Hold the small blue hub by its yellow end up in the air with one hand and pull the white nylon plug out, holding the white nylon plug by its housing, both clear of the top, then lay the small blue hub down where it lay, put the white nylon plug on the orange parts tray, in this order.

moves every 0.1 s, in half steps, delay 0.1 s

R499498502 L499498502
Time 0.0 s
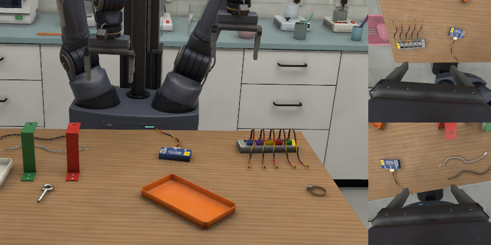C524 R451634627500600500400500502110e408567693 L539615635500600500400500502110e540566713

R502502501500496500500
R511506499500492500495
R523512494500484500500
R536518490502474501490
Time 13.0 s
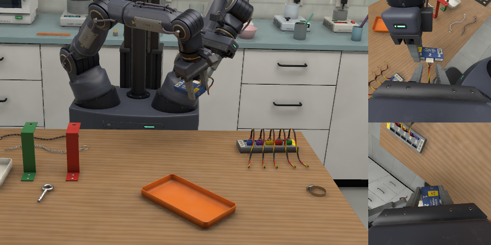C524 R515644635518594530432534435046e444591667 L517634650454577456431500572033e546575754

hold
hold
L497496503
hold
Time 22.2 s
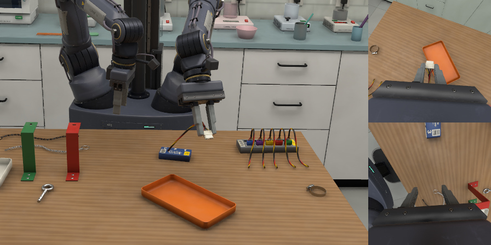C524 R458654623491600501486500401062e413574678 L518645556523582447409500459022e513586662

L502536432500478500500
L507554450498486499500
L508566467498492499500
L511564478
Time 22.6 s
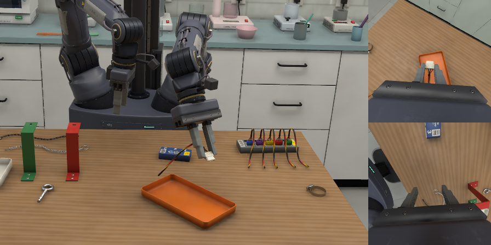C524 R458654623491600501486500401062e413574679 L519653543530582452415500447022e509601650

L508558486
L506540494
L505524497
L502512499
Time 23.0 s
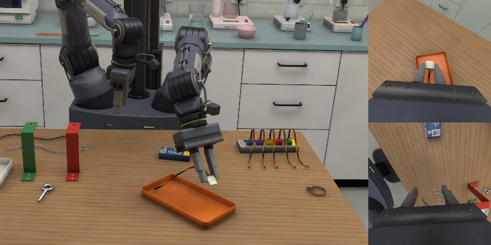C524 R458654623491600501486500401062e413574679 L521665540531582452416500446022e509608646

hold
hold
hold
hold
L499504502
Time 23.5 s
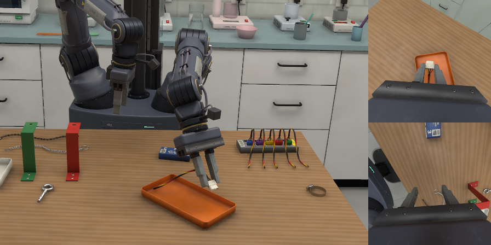C524 R458654623491600501486500401062e413574678 L522667539531582452416500446022e509609645

L501514498
L504530493
L507540492
L507544492
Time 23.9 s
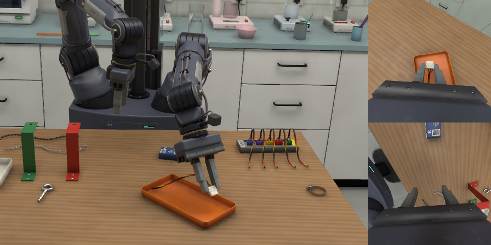C524 R458654623491600501486500401062e413574678 L522672538531582452416500446022e509612644

L505540491
L504532493
L505526497
L502516499
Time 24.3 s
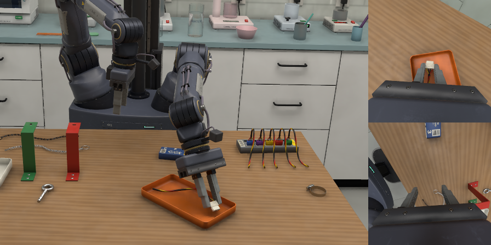C524 R458654623491600501486500401062e413574678 L523680536531582452416500446022e509619642

L500508500500500500510
L499500502500500500509
hold
hold
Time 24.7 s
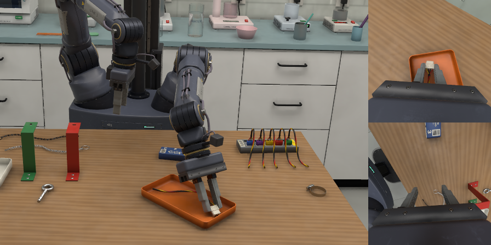C524 R458654623491600501486500401062e413574679 L524682535531582452416500446031e509621641

hold
hold
hold
L498492506
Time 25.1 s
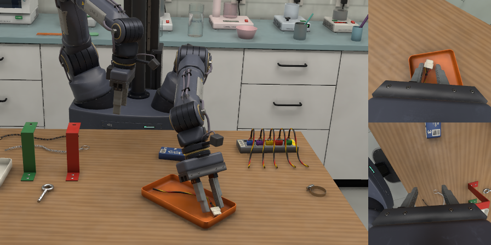C524 R458654623491600501486500401062e413574678 L524682535531582452416500446031e509621641

L495484511
L487466521
L482450532500500500507
L479434542
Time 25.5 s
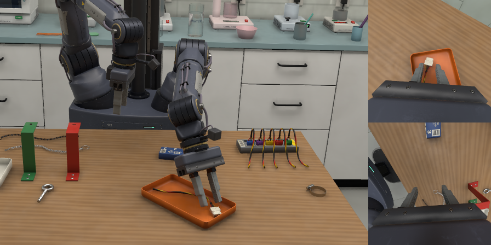C524 R458654623491600501486500401062e413574678 L521676539531582452416500446031e508612644

L479426550500500500516
L479424554
L482430551500500500517
L488448540
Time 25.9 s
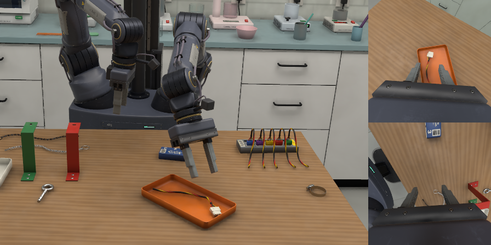C524 R458654623491600501486500401062e413574678 L518663548531582451416499446050e507599652

L492466527
L496484513
hold
L499498502
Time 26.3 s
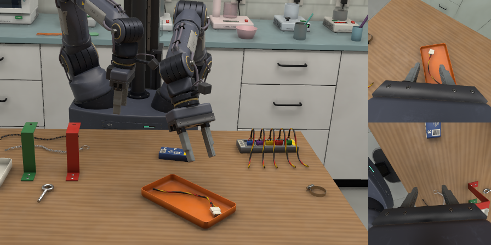C524 R458654623491600501486500401062e413574678 L516657552531582451416500446050e507591657

hold
hold
hold
hold
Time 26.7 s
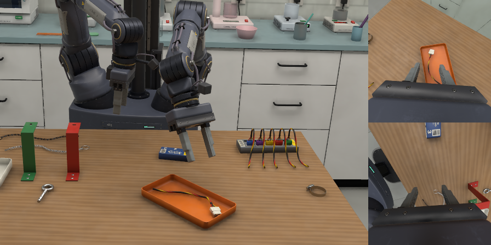C524 R458654623491600501486500401062e413574678 L516656552531582451416500446050e507591657

hold
hold
hold
hold
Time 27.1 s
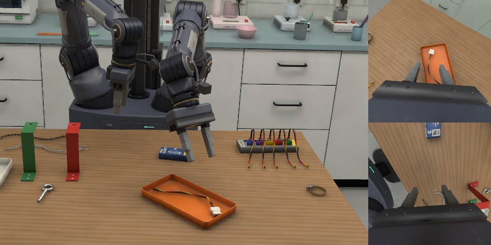C524 R458654623491600501486500401062e413574678 L516656552531582452416500446050e507591657

done
